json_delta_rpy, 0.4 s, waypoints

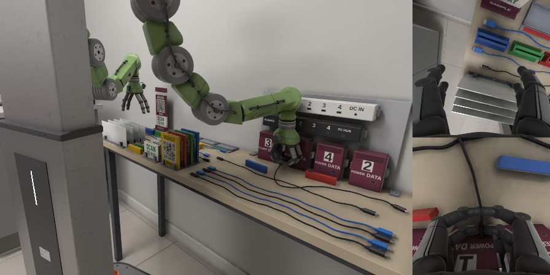R 460 -501 20, 7 -2 -100, 28 96 0, 0, tips 18 -5 129, 18 4 129, -18 10 129, -18 -11 129. L 557 342 144, 2 1 -100, 1 -100 -1, 126, tips 18 74 147, 18 -74 147, -18 -74 147, -18 74 147. Base. Camera -489 -655 367, 86 45 -26, 47 -88 2

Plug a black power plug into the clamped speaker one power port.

{"right": {"position": {"x": 7.5, "y": -2.3, "z": 3.1}, "rotation": {"roll": -0.2, "pitch": -0.2, "yaw": 0.2}, "thumb": {"thumb_x": 0.0, "thumb_y": 17.8, "thumb_z": -15.0}, "index": {"index_x": 0.0, "index_y": -27.3, "index_z": -23.9}, "middle": {"middle_x": 0.0, "middle_y": -28.5, "middle_z": -23.3}, "ring": {"ring_x": 0.0, "ring_y": 28.9, "ring_z": -22.9}}, "left": {"position": {"x": 1.6, "y": -0.5, "z": -0.8}, "rotation": {"roll": 0.1, "pitch": 0.2, "yaw": 0.0}}, "base": {"forward": 0.1, "left": 0.0, "turn_left": 0.0}}
